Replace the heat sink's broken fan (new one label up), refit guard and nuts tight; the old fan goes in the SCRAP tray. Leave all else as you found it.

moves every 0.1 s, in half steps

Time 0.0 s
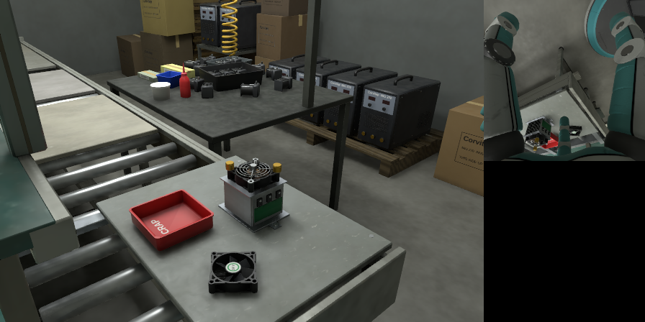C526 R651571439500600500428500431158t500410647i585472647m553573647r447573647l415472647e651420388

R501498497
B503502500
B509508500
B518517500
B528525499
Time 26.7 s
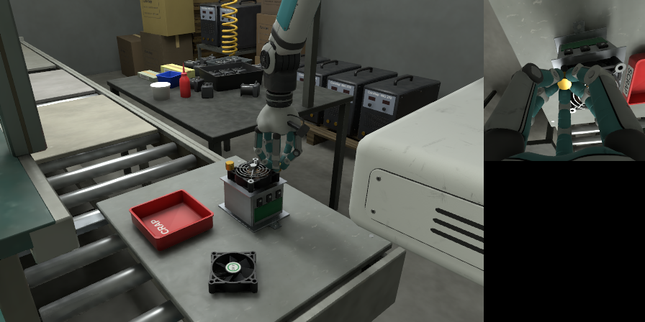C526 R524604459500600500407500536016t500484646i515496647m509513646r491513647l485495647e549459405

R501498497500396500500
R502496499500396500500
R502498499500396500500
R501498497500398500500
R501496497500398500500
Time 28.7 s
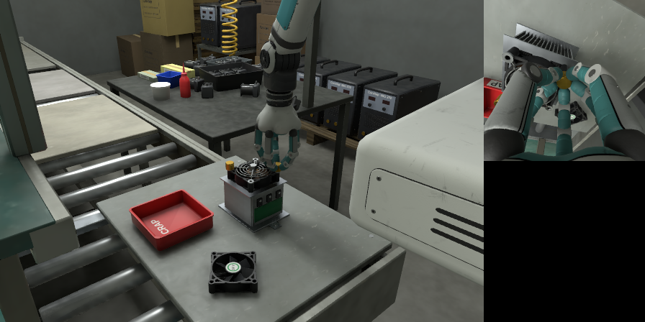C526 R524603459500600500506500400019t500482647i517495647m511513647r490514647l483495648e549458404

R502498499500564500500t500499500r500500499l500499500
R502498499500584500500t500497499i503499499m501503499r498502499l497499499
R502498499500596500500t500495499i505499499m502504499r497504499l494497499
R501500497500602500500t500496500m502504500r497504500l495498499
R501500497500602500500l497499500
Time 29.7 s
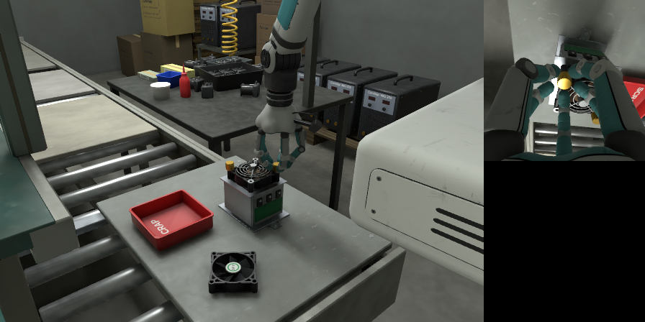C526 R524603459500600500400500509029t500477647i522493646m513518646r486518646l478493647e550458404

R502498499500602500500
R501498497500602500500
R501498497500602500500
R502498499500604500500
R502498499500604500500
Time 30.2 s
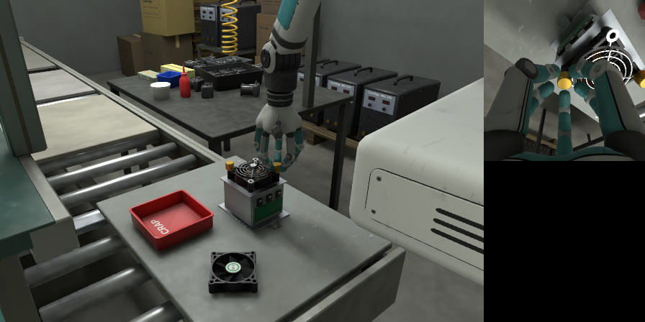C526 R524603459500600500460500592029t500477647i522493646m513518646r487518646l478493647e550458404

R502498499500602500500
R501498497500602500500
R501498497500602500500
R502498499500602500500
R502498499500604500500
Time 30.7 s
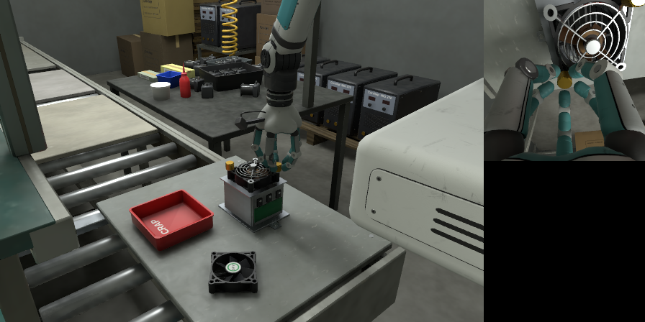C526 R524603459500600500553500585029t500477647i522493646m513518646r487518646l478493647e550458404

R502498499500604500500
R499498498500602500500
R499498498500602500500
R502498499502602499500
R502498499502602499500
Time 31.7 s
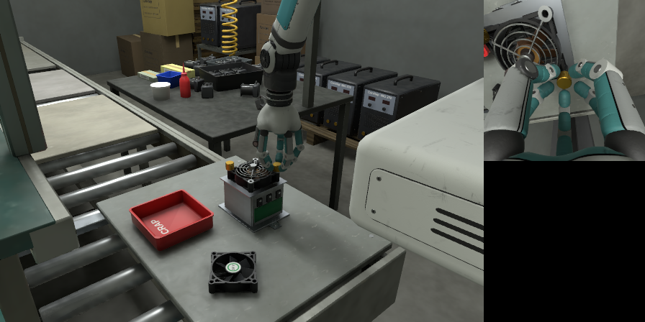C526 R524603459500600500587500450029t500477647i522493646m513518646r487518646l478493647e549458404

hold
R502500499t500504500i497501500m498498500r502497500l503501500
R502502499500496500500t500505500i496501500m497496500r502496500l505502500
R502502499500492500500t500505500i496501500r503496500
R501500497500484500500t500505500i496501500m497496500r503496500l505502500
R501498497501462502500t500505500i496501500m497496500r503496500l505502500
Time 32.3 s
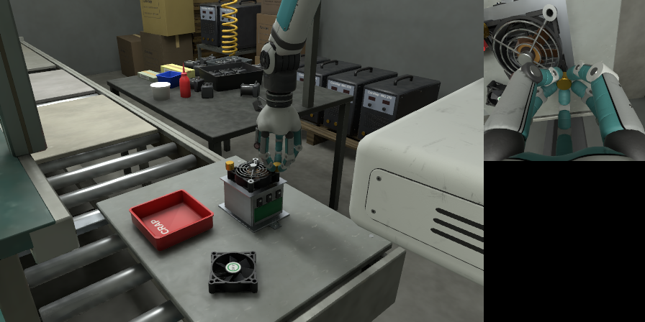C526 R524604459500600500590499456019t500482647i518494646m510514647r490515647l483494647e549459405

R501498497501436502500t500500499i496501500m497496500r503496500l505502500
R502498499500416500500t500502499i499500499m499498499r501498499l502501499
R502498499500404500500t500506497i495502497m497495496r504495496l506502496
R502498499500398500500t500509496i490503494m494491494r507492494l510504493
R502498499500396500500t500510495i488503493m493489492r508490492l512505492
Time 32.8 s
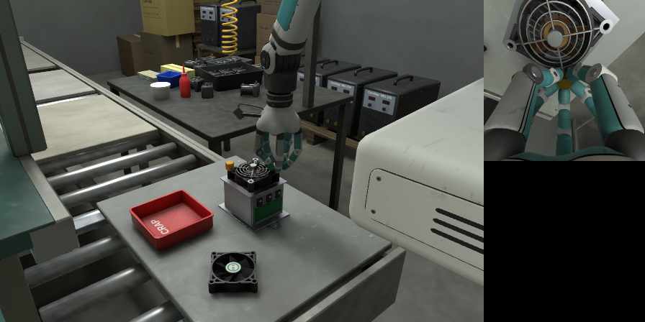C526 R524604459500600500595500533016t500484647i516495646m509513647r490513647l485494647e549459405

R502498499500396500500m493489493r508490493l511505493
R502496499500396500500
R502496499500396500500i489503494
R502496499500398500500l510506494
R502496499501398502500
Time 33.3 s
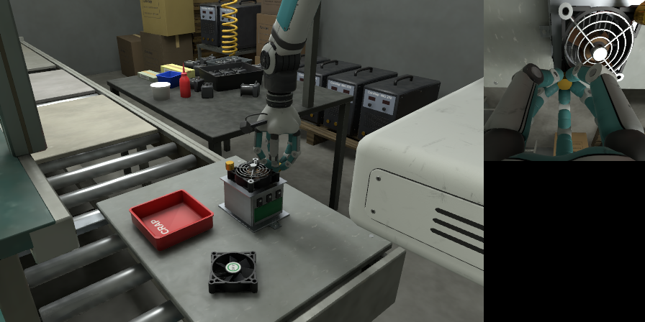C526 R524604459500600500516500599015t500484647i516495646m509513646r491513646l485495646e549459405

R501496497500396500500
R501496497500396500500
R502496499500396500500
R502496499500396500500
R501496497500398500500
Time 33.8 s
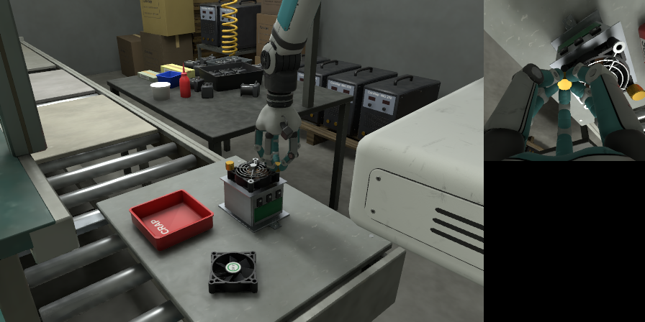C526 R524604459500600500427500568015t500484647i516495646m509513646r491513646l485495646e550458405

R501496497500398500500
R501496497500396500500i489502494m494488493
R501496497500396500500
R501496497500396500500
R501496497500396500500
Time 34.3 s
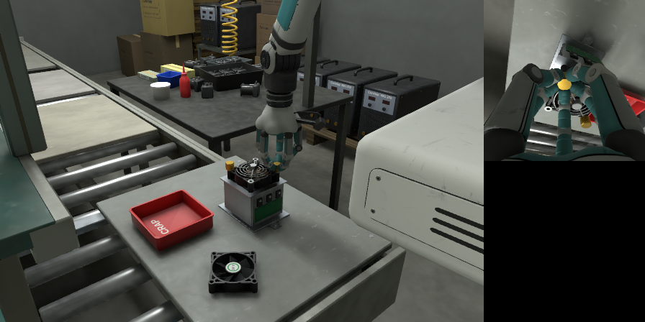C526 R524604459500600500402500478015t500484647i516495646m509513646r491513646l485495646e549458405

R501496497500398500500
R501496497500398500500
R502496499500396500500
R502496499500396500500
R501496497500396500500
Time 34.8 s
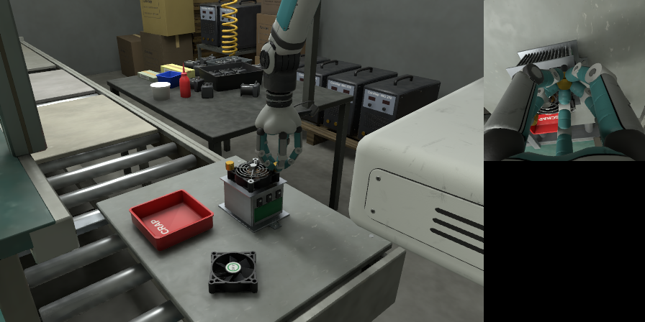C526 R524604459500600500464500407015t500484647i516495646m509513646r491513646l485495646e549459405

R502492499500396500500
R502490499501404502500
R502492499501440502500
hold
R502492499i489504494r506490493
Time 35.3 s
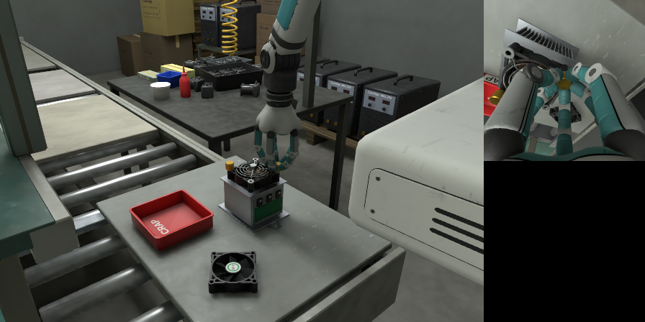C526 R524603459500600500519500402015t500484647i516495646m509513646r491513646l485495646e549458404

hold
Rt500507497i492503496m495491495r505492496l508504496
R502494499500502500500t500502499i497501499m498497499r502497499l503501499
R502496499500504500500t500499500i500499500m500501500r501500500l500500499
R502498499500510500500i500499500r500500499l500500499
R502498499500520500500t500499499i501499499m501500499r500500499l499500499
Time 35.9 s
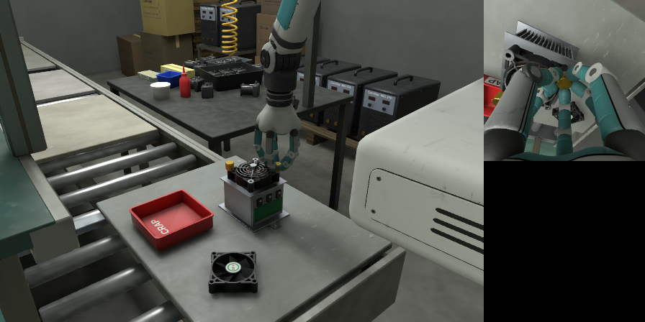C526 R524603459500600500513500401019t500483647i517494647m510515647r490515647l484495646e550458404

R501498497500542500500m501500499r499500499
R501498497500564500500t500497500i503499500m502502500r498502500l497499500
R501498497500584500500t500495500i505499500m503504500r497504499l496498500
R502498499500596500500i504499501r497503500
R502498499500602500500m501502500r498502500
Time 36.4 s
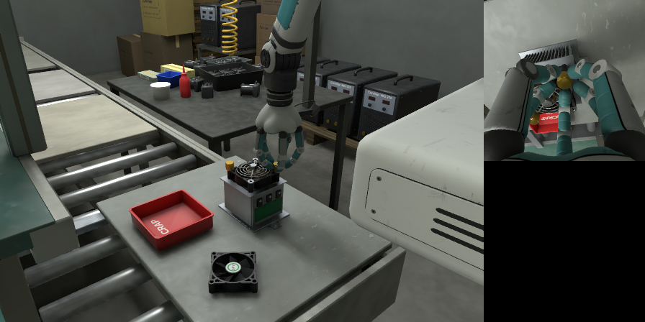C526 R524603459500600500444500417028t500478647i521493646m513518646r487518646l480493646e550458404

R501498497500602500500
R501498497500602500500
R502498499500602500500
R502498499500604500500
R502500499500604500500
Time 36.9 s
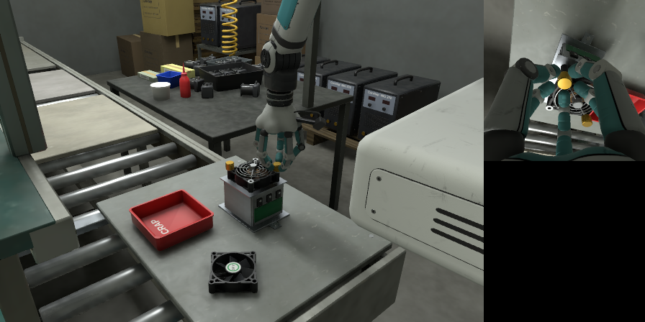C526 R524603459500600500401500490029t500477646i521493647m513518647r487518646l479493646e550458404

R501498497500602500500
R501498497500602500500
R502498499500602500500
R502498499500602500500
R502498499500604500500
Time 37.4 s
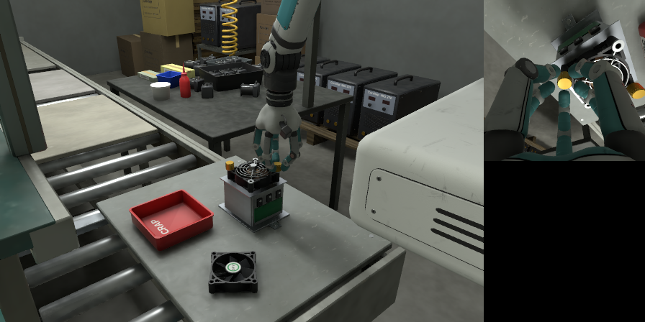C526 R524603459500600500443500582029t500477646i521493647m513518647r487518646l479493646e549458404

R501498497500604500500
R501498497500602500500
R502498499501602502500
R502498499501602502500
R502498499500602500500
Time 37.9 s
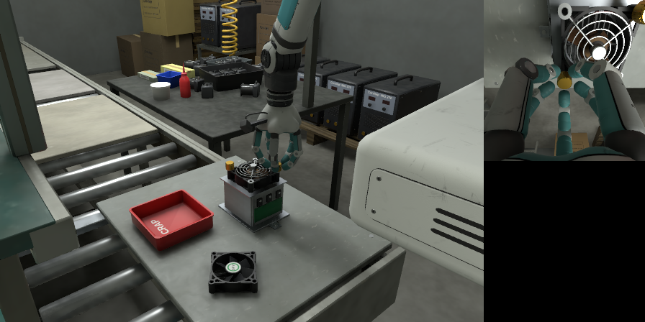C526 R524603459500600500536500593029t500477646i521493647m513518647r487518646l479493646e550458404

R502498499500604500500
R501498497500604500500
R501498497500602500500
R500498500500602500500
R500498500500602500500
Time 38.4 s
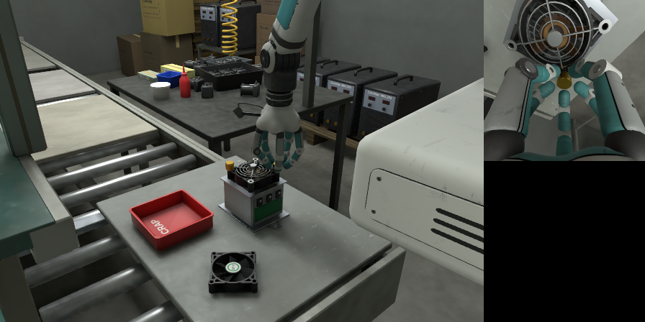C526 R524603459500600500597500523029t500477646i521493647m513518647r487518646l479493646e549458404

R502498499500602500500
R501498497500604500500
R501498497502596499500
R502498499502560499500
R502498499
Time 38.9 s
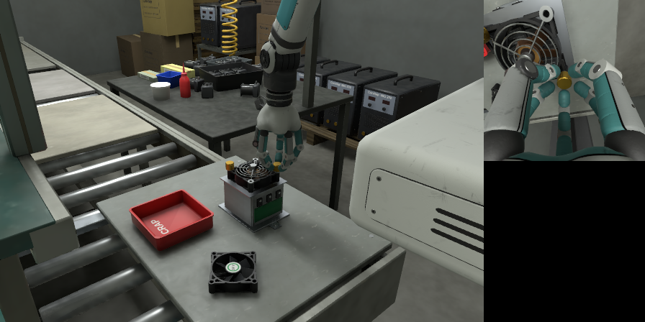C526 R524603459500600500587500450029t500477646i521493647m513518647r487518646l479493646e549458404

hold
hold
R501500497t500503500i497501500m498497500r502498500l502501500
R501502497500496500500t500505500i495502500m497496500r503497500l504502500
R502500499500492500500m497496500r503496500
R502498499500484500500t500505500i495502500m497496500r503496500l504502500
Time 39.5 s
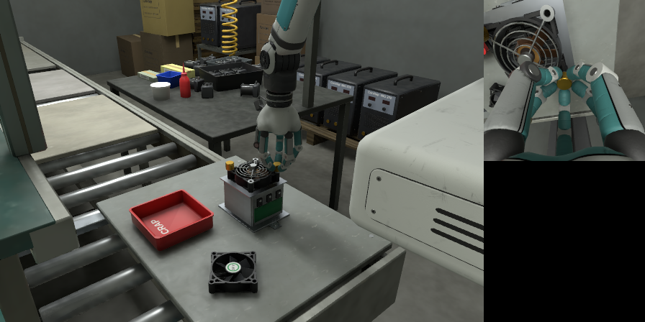C526 R524603459501600500589500454020t500482647i517494647m510514647r489515647l482494646e549458404

R502498499500460500500t500505500i495502500m497496500r503496500l504501500
R501498497500436500500t500501500i495502500m497496500r503496500l504501500
R501498497500416500500t500502499i497500498m498497498r502498498l502501499
R501500497498404501500t500505497i492501495m496493495r505494495l506503496
R501500497498398501500t500509495i487503492m493489492r507491493l510505493
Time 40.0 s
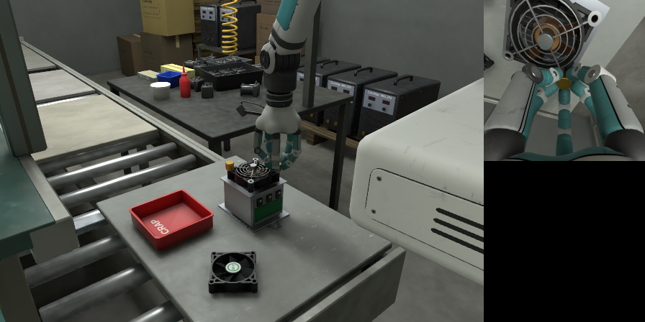C526 R524603459500600500597500523016t500483647i516496647m509513647r491513646l485494646e549458404

R502498499500396500500t500509495i486503492r507490493l511505493
R501498497501396502500i487503493
R501498497501398502500
R501496497500398500500
R501496497500396500500i487502493
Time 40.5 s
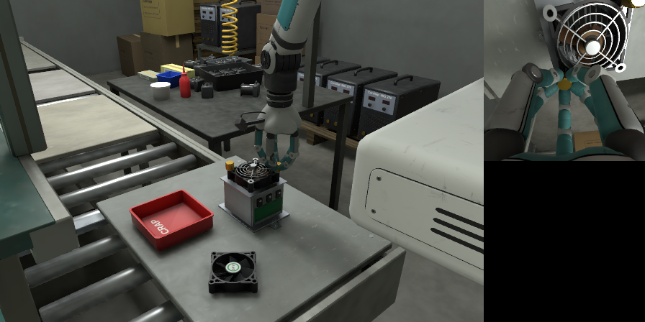C526 R524603459500600500544500590015t500484646i515496647m509513647r491513646l485495646e549458404

R501498497500396500500
R501496497500396500500
R501496497500396500500
R502496499500398500500
R502496499500398500500
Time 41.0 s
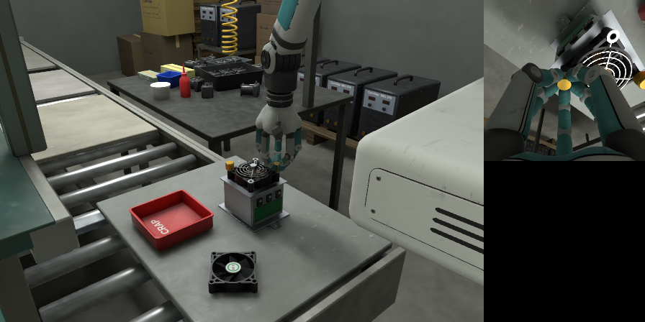C526 R524603459500600500442500582015t500484646i515496646m509513646r491513646l485495646e550458404

R502496499500396500500
R502496499500396500500m494489493l510505494
R501496497500396500500
R501496497500396500500
R502496499500396500500
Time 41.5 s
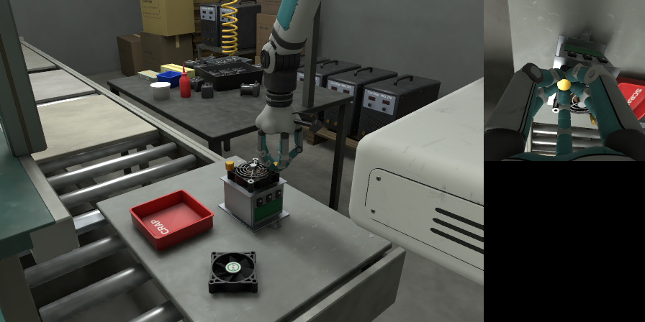C526 R524603459500600499400500497015t500484646i515496646m509513646r491513646l485495646e550458405

R502496499502398499500
R502496499502398499500
R502496499500396500500
R501498497498396501500
R502498499500398500500
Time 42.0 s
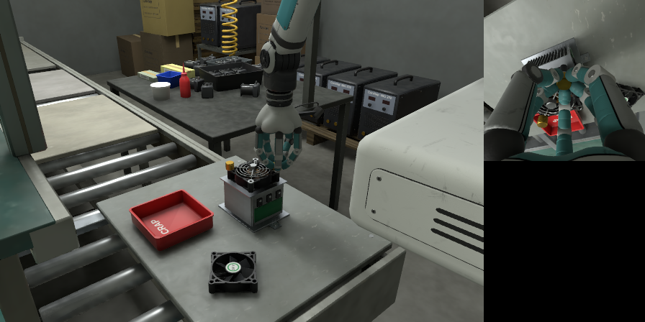C526 R524603459500600499446500416015t500484646i515495646m509512646r491513646l485495646e549458404

R502498499501398502500
R501496497500396500500
R502492499500404500500
R500494500500440500500
hold
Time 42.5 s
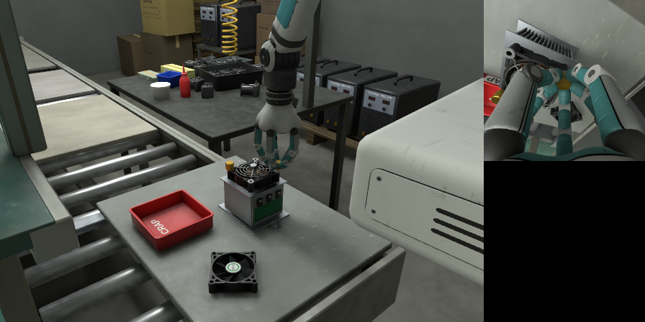C526 R524602459501600500518500402015t500484646i515495646m509512646r491513646l485495646e549458404

R501498497
R501496497501500502500
hold
R502498499500500500500i487502493r505490494
hold
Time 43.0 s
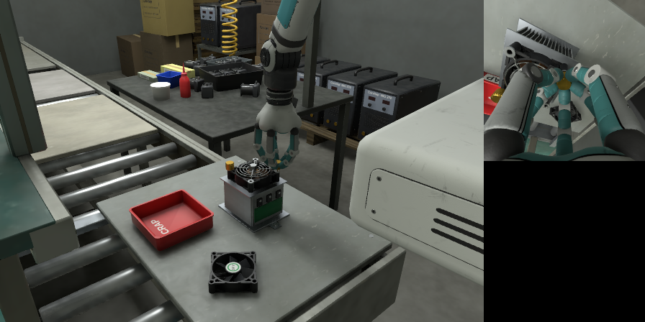C526 R524602459500600500519500402015t500484646i515495646m509512646r491513646l485495646e550458404

R502496499
R502484499500502500500
R504472499500506500500
R507470497500522500500
R512474493500542500500
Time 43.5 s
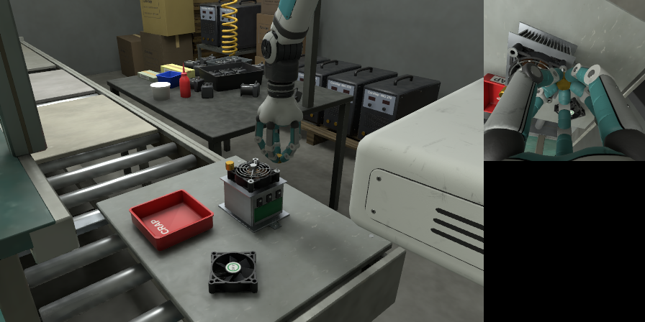C526 R525597459500600500507500400015t500484646i515495646m510511646r491513646l484495646e551454403

R520480492500566500500
R529488491500584500500
R539502489500592500500
R544514487500596500500m493492495r505490495l512504494
R546524486500596500500
